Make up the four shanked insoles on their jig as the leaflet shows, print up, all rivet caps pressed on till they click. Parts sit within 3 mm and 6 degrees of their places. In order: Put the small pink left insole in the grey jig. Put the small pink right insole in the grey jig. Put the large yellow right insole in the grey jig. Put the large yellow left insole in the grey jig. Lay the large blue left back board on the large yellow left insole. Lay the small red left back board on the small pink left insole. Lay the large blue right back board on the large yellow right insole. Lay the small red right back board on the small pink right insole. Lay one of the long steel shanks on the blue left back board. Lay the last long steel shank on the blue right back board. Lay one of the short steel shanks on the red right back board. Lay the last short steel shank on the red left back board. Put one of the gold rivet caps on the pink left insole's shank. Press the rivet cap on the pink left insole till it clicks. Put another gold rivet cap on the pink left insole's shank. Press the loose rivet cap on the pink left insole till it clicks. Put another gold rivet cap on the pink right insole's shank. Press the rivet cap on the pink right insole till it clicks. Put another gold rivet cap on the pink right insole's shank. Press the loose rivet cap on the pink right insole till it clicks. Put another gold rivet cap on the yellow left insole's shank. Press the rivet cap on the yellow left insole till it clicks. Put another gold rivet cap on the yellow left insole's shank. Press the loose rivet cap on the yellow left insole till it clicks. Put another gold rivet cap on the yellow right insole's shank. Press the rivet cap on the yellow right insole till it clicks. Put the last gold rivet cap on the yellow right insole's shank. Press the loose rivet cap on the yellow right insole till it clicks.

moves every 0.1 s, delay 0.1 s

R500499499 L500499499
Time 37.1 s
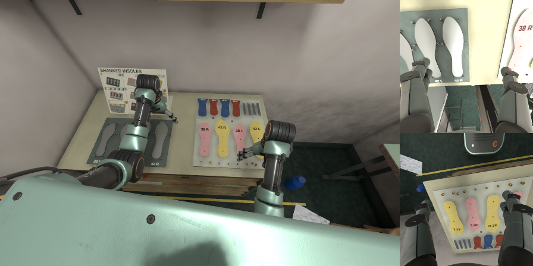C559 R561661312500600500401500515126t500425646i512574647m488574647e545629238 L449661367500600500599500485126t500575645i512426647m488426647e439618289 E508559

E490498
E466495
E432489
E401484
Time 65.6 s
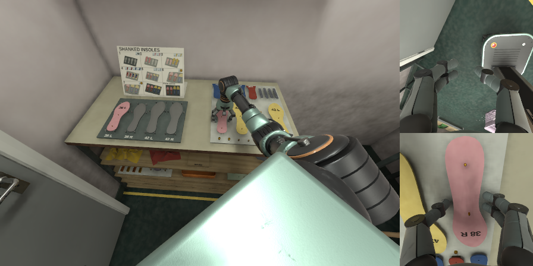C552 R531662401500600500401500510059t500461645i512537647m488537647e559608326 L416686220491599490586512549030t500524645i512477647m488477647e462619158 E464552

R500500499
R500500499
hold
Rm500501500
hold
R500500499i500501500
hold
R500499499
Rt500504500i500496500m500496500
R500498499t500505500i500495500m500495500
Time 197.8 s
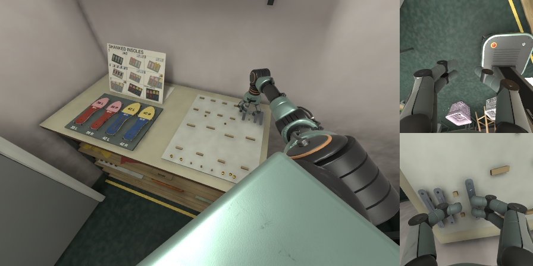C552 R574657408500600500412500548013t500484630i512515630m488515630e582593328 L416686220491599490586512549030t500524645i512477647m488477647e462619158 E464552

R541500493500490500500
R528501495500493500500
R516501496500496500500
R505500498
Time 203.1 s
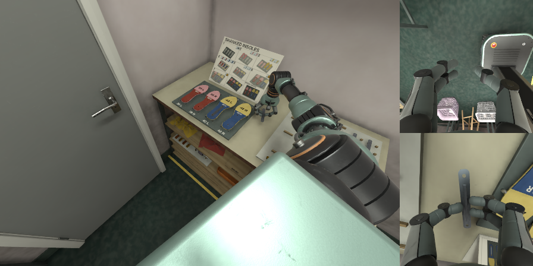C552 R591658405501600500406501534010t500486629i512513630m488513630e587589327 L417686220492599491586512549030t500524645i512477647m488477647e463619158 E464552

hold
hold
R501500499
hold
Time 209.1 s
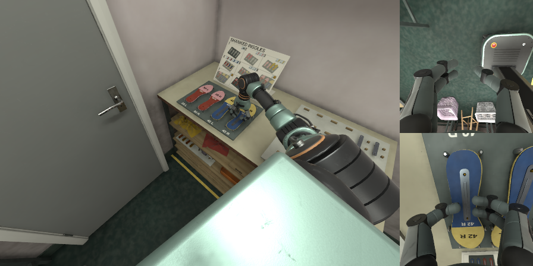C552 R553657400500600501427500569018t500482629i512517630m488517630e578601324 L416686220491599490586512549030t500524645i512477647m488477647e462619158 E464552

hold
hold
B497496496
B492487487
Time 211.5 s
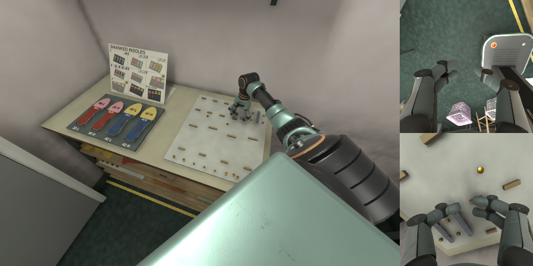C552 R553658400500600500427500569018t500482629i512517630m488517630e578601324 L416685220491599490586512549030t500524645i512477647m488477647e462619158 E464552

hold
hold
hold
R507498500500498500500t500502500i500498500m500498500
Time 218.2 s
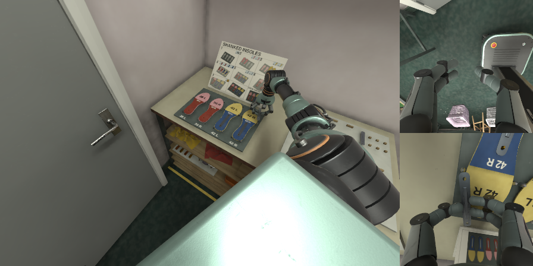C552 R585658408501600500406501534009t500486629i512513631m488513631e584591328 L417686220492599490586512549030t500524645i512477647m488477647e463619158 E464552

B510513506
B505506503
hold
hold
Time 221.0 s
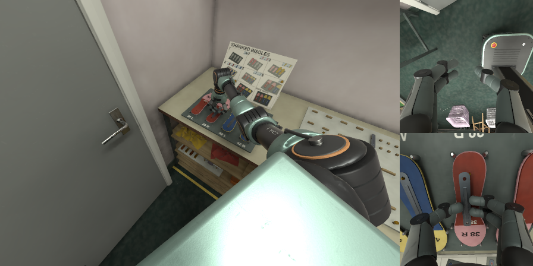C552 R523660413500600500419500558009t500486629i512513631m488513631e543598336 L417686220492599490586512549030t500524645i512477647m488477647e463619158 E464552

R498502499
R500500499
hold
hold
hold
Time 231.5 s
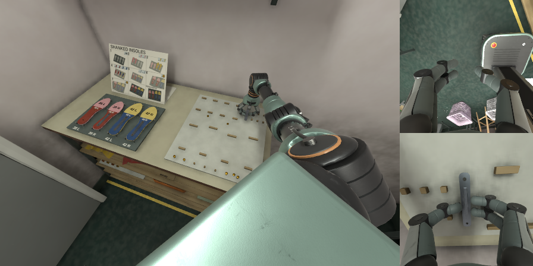C552 R570665413501600500406500533014t500484629i512515631m488515631e567594334 L416686220491599490586512549030t500524645i512477647m488477647e462619158 E464552

Rm500495500
Rt500501499i500499499m500499499
Rt500503497i500498498m500498498
hold
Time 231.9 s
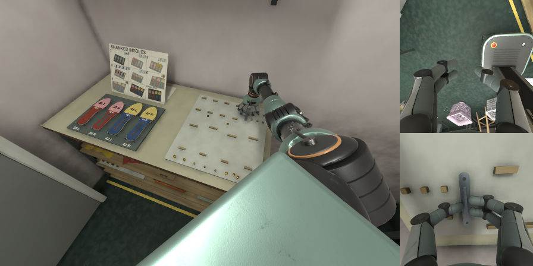C552 R570665413501600500406500533009t500486630i512512631m488512631e567594335 L416686220491599490586512549030t500524645i512477647m488477647e462619158 E464552

hold
R500497498
R500493498
R500487499
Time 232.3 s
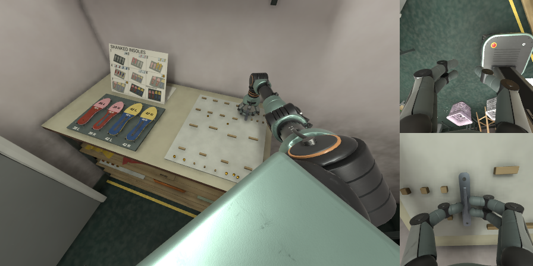C552 R570664413501600500406500533009t500486629i512512631m488512631e568594334 L416686220491599490586512549030t500524645i512477647m488477647e462619158 E464552

R500484499
R499484499
R500488498
hold
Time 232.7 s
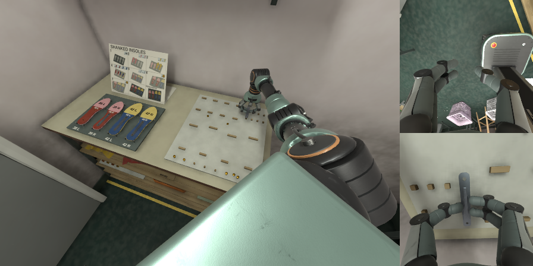C552 R570659413501600500406500533009t500486629i512512631m488512631e571593334 L416686220491599490586512549030t500524645i512477647m488477647e462619158 E464552

R500497499
hold
hold
hold
R493499497500502500500
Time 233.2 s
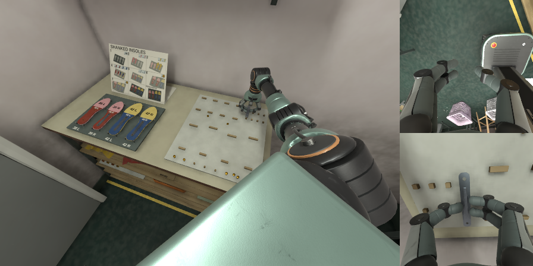C552 R570658413501600500406500533009t500486629i512512631m488512631e571593334 L416686220491599490586512549030t500524645i512477647m488477647e462619158 E464552

R484499495500504500500
R472499492500507500500
R462498490500510500500
R454498488500512501500
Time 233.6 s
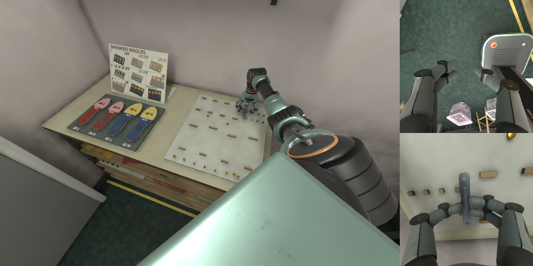C552 R561658411501600500409501540009t500486629i512512631m488512631e568597332 L416686220491599490586512549030t500524645i512477647m488477647e462619158 E464552

R452498487500513501500
R451499487500513500500
R452499488500512500500
R454498488500512501500
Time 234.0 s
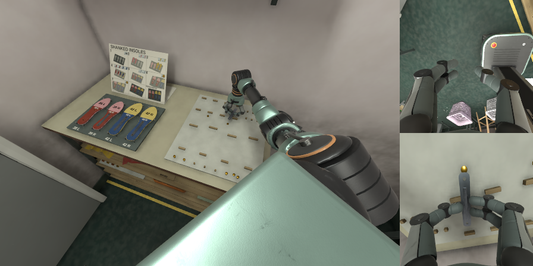C552 R541658407500600500418500557009t500486629i512512631m488512631e561603330 L416686220491599490586512549030t500524645i512477647m488477647e462619158 E464552

R458498489500511501500
R468499491500508500500
R479499494500506500500
R490499497
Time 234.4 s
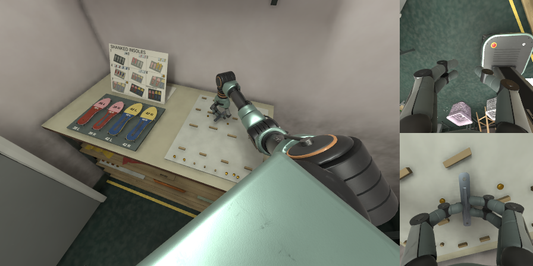C552 R525658403500600500426500568009t500486629i512512631m488512631e553607328 L417686220491599490586512549030t500524645i512477647m488477647e462619158 E464552

hold
hold
hold
B502501501
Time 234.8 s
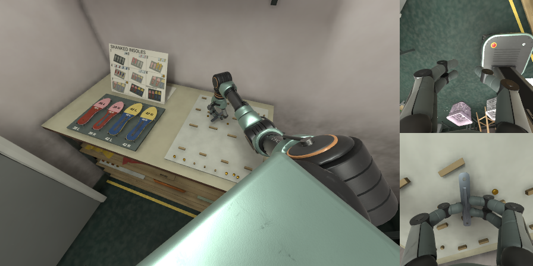C552 R524658403500600500428500569009t500486629i512512631m488512631e552607328 L416686220491599490586512549030t500524645i512477647m488477647e462619158 E464552

B507505504
B514510509
B522515514
B529520519
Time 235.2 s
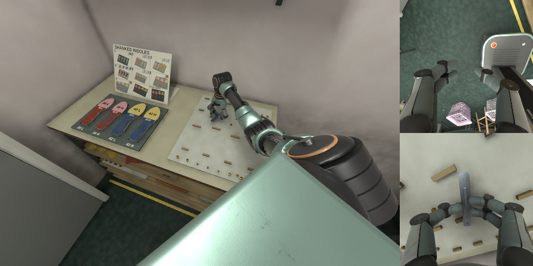C552 R523658403499600500428499569009t500486629i512512631m488512631e551607329 L416685221491599491586512549030t500524645i512477647m488477647e461619159 E464552

R497499499 B536525523
R498499499 B541530527
B546533530
B551537534
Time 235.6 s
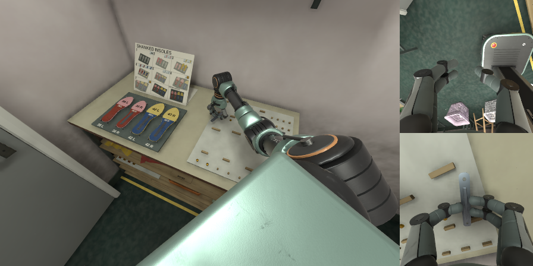C552 R523658402499600500428499569009t500486629i512512631m488512631e551607328 L416685220491599490586512549030t500524645i512477647m488477647e461619158 E464552

B554539536
B555540537
B557542538
B557542538
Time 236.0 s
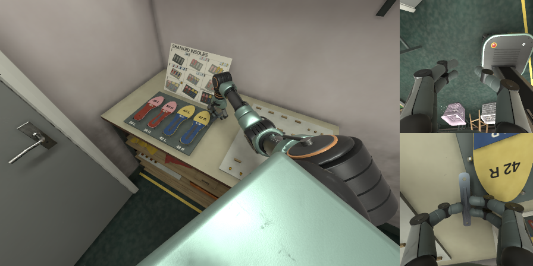C552 R523659402500600500428500569009t500486629i512512631m488512631e552607328 L416686220491599490586512549030t500524645i512477647m488477647e462619158 E464552

B557542538
B557541537
B555539536
B550536533
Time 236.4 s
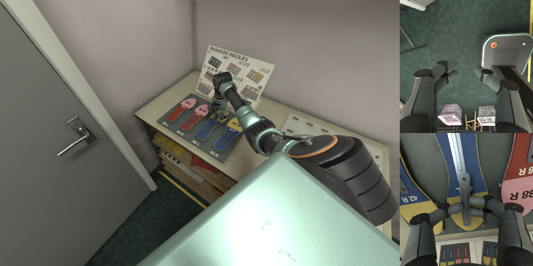C552 R524658402500600500428500569009t500486629i512512631m488512631e553607328 L417686220492599490586512549030t500524645i512477647m488477647e463619158 E464552

B546534531
B542531528
B537526524
B530521520
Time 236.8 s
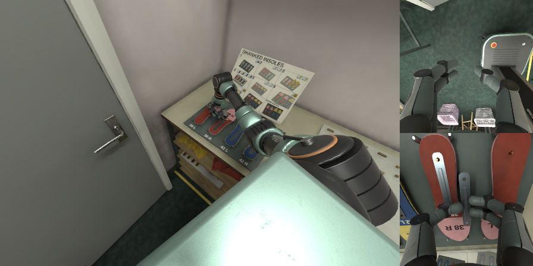C552 R524658402500600500428500569009t500486629i512512631m488512631e553607328 L417686220492599491586512549030t500524645i512477647m488477647e463619158 E464552

B522515515
B515510510
B508505505
hold
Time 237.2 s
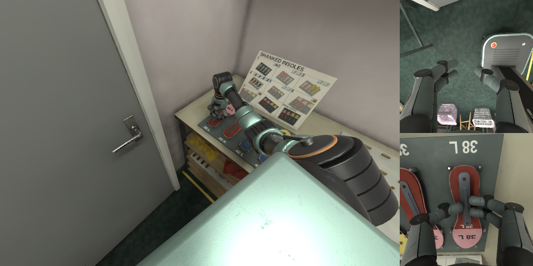C552 R524658402500600500428500569009t500486629i512512631m488512631e554607328 L417686220492599490586512549030t500524645i512477647m488477647e463619157 E464552

hold
hold
hold
hold
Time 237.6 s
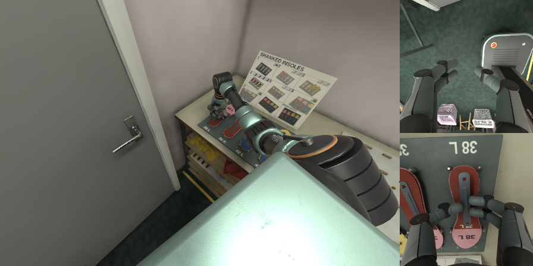C552 R524658403500600500428500569009t500486629i512512631m488512631e552607329 L416686220491599490586512549030t500524645i512477647m488477647e462619158 E464552

hold
hold
hold
hold
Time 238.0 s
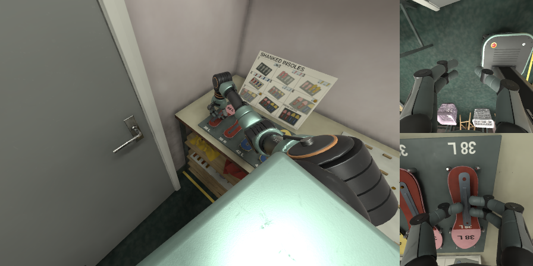C552 R524658402500600500428500569009t500486629i512512631m488512631e552607328 L416686220491599490586512549030t500524645i512477647m488477647e462619158 E464552

hold
R503499501
R506500503500501500500
R508501504
R507503503500501500500
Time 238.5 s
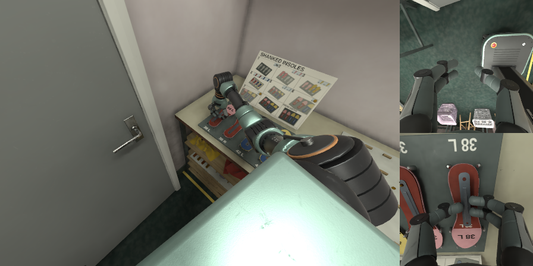C552 R525659403500600500428500570009t500486629i512512631m488512631e553606329 L417686220491599490586512549030t500524645i512477647m488477647e462619158 E464552

R504503501
R501503500
hold
hold
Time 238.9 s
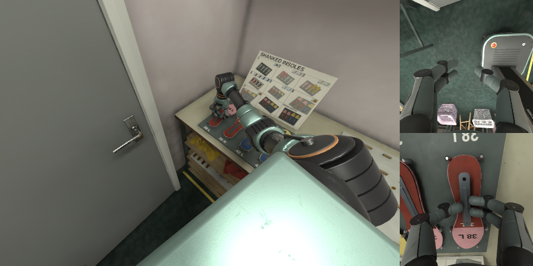C552 R527661404500600500429500570009t500486629i512512631m488512631e553606329 L416686220491599490586512549030t500524645i512477647m488477647e462619158 E464552

Ri500499500m500497498
hold
hold
hold
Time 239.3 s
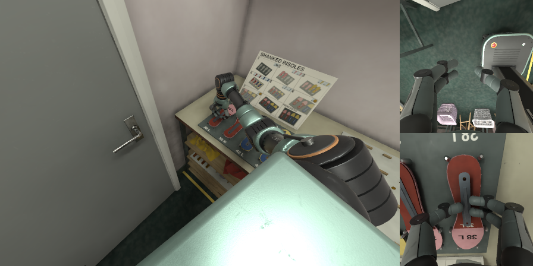C552 R527661404500600500429500570009t500486629i512512631m488512631e553606329 L416686220491599490586512549030t500524645i512477647m488477647e462619158 E464552

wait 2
R501499499
R501501498
R501502498
R500503499
R500503499
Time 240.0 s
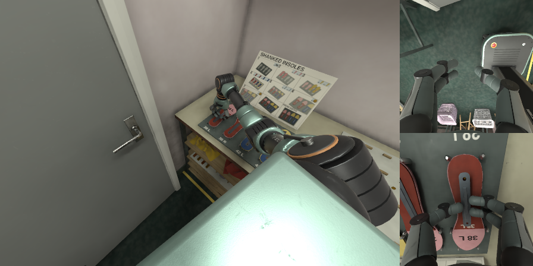C552 R527662404500600500429500570009t500486629i512512631m488512631e553606329 L416686220491599490586512549030t500524645i512477647m488477647e462619158 E464552

R499503499
R500502499
R500500499501501500500
R500499499500500500500
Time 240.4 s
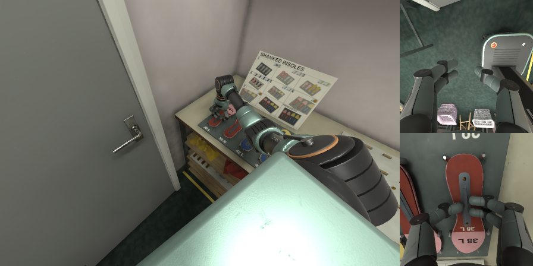C552 R527663404500600500429500570009t500486629i512512631m488512631e553606329 L416686220491599490586512549030t500524645i512477647m488477647e462619158 E464552

hold
R500499499500500500500
hold
hold
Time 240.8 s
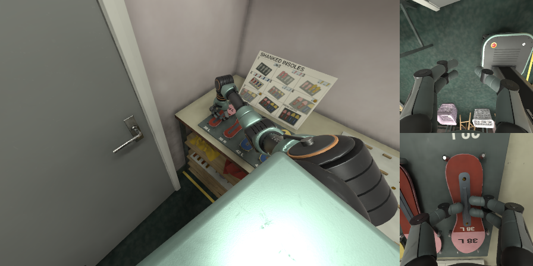C552 R527663404500600500429500570009t500486629i512512631m488512631e552606329 L416686220491599490586512549030t500524645i512477647m488477647e462619158 E464552

hold
Rt500502499m500498499
Rt500501500i500499500m500499500
Rt500499500i500501500m500501500
Rt500497500i500503500m500503500
Rt500496500i500505500m500505500
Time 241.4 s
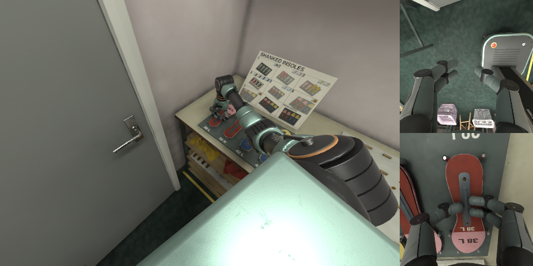C552 R527663404500600500429500570010t500486630i512513631m488513631e553606329 L416686220491599490586512549030t500524645i512477647m488477647e462619158 E464552

Rt500496500
hold
hold
hold
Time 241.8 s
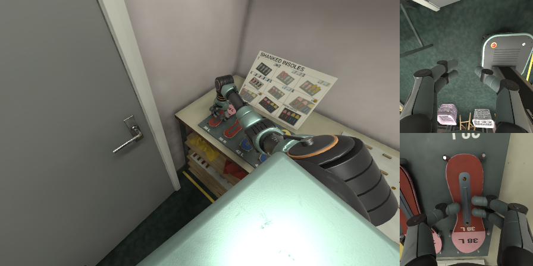C552 R527663404500600500429500570019t500481629i512517631m488517631e552606329 L416686220491599490586512549030t500524645i512477647m488477647e462619158 E464552

Ri500501500m500501500
R500498499
R500497499
R500494499
R500490499
R500487499
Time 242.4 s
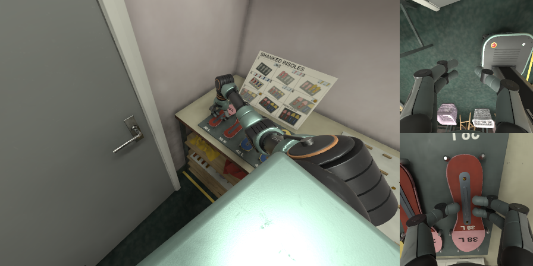C552 R527661404500600500429500570020t500481629i512518631m488518631e553606329 L416686220491599490586512549030t500524645i512477647m488477647e462619158 E464552

R500488499
R500490499
hold
hold
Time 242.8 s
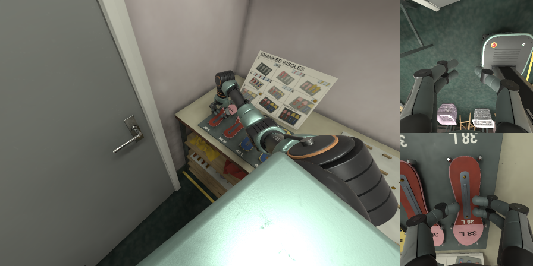C552 R527657404500600500429500570020t500481629i512518631m488518631e554605330 L416686220491599490586512549030t500524645i512477647m488477647e462619158 E464552

hold
B498500498
B491501491
B479502478
B465503465
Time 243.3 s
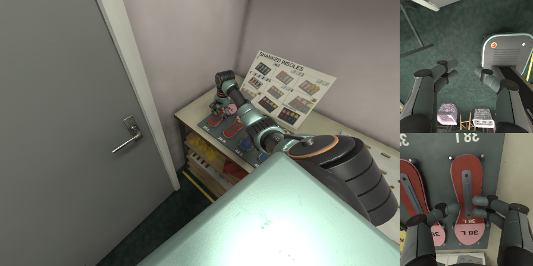C552 R527658404500600500429500570020t500481629i512518631m488518631e557605326 L417686219492599490586512549030t500524645i512477647m488477647e463619156 E464552

R504496495 B453505453
B444506443
B438507437
B436508435
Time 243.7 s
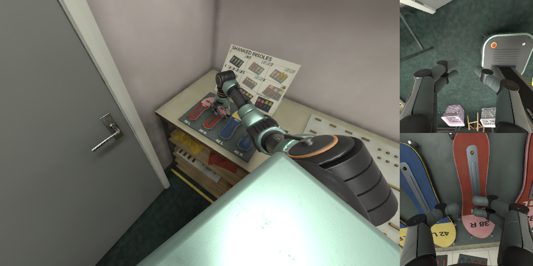C552 R527658404500600500429500570020t500481629i512518631m488518631e559605325 L417685220491599490586512549030t500524645i512477647m488477647e463619155 E464552

B438508436
B443507440
B450506447
B458505456
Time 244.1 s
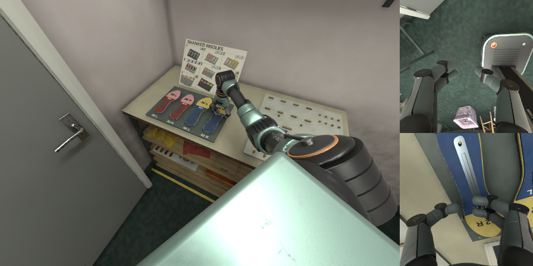C552 R526657405499600500429499570020t500481629i512518631m488518631e556605327 L416685221491599491586512549030t500524645i512477647m488477647e461619158 E464552

B469503468
B483501482
hold
hold
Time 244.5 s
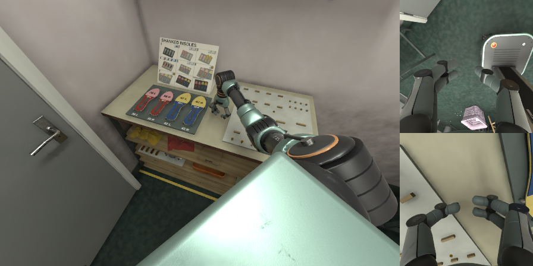C552 R526657405499600501429499570020t500481629i512518631m488518631e552606331 L416685221491599491586512549030t500524645i512477647m488477647e461619160 E464552

hold
hold
hold
hold
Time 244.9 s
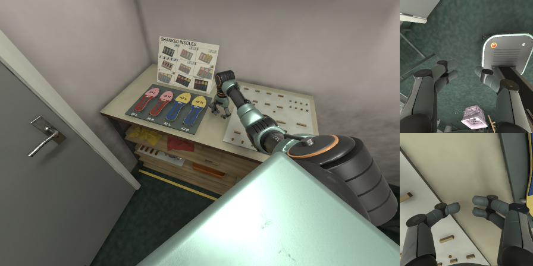C552 R527658404500600500429500570020t500481629i512518631m488518631e554605329 L417686220492599490586512549030t500524645i512477647m488477647e463619157 E464552

hold
hold
hold
hold
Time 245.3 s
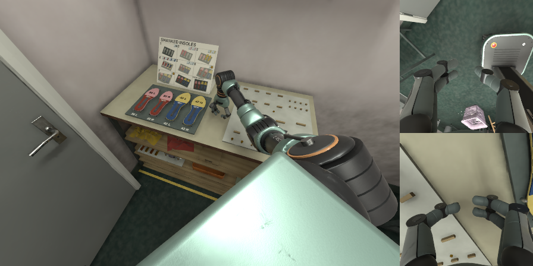C552 R527658404500600500429500570020t500481629i512518631m488518631e553605330 L416686220491599490586512549030t500524645i512477647m488477647e462619158 E464552

R504498491500497500500t500501500
R508498481500494500500t500503499i500498499m500498499
R513498469500490500500t500502500i500498500m500498500
R517497458500486500500t500502499i500498499m500498499
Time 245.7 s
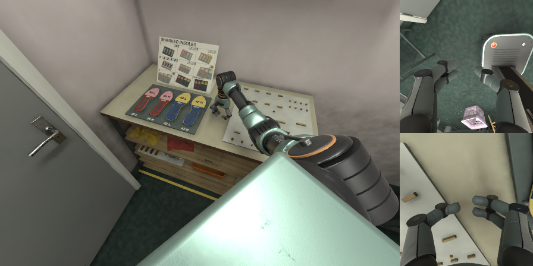C552 R529657399500600500425500566017t500483629i512517630m488517630e561608325 L417686220492599490586512549030t500524645i512477647m488477647e462619158 E464552

R520497451500484500500t500502499i500498499m500498499
R521497448500483500500t500499500i500499500m500499500
R520498452499484500500t500501500i500498500m500498500
R517499459499486500500t500499501i500500501m500500501
